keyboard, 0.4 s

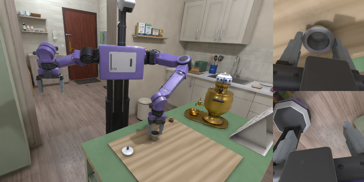R -457 294 757, 0 100 0, -97 0 -26, 94. L 146 519 737, 0 100 0, -99 0 -13, 61. Base. Camera 578, 2 34 94, 100 -6 0

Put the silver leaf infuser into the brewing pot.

L> d36 r74 q6 x21
